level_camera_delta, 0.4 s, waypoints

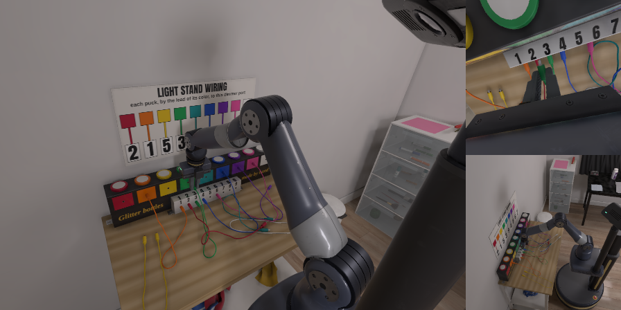R -123 579 770, -9 99 13, 86 1 51, 11. Base. Camera 712, 3 49 87, 100 -5 0

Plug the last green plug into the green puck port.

R487509518500498501489 B500500500
